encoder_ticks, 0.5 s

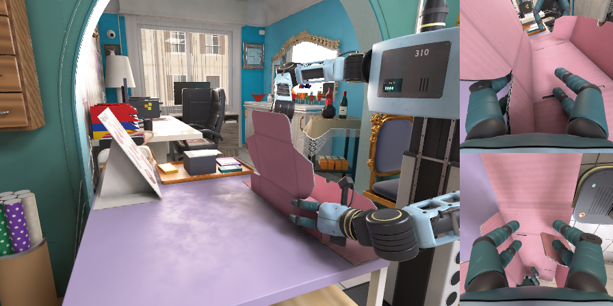R joints 89 62 -117 120 70 -49 -115, 428 -187 854, 21 24 -95, -98 4 -21, 50, tips 18 -33 131, 19 33 131, -19 35 132, -19 -34 131. L joints 29 29 -42 63 123 -67 -28, 495 68 839, 3 -97 -25, -96 4 -27, 55, tips 19 35 131, 19 -36 131, -19 -35 131, -19 36 131. Torso joints 719. Base. Camera 880 559 1130, -34 -91 -23, -94 35 -1
3060,2753,721,3408,2843,1495,735,50,18,-33,131,19,33,131,-19,35,132,-19,-34,131,2382,2381,1565,2761,3447,1284,1728,55,19,35,131,19,-36,131,-19,-35,131,-19,36,131,719,0,0,2048

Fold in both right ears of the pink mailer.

3029,2563,766,3288,2977,1434,741,50,18,-33,131,19,33,132,-19,31,131,-19,-33,131,2380,2380,1564,2760,3443,1285,1720,51,19,36,131,19,-32,131,-19,-35,131,-19,42,131,719,0,0,2048
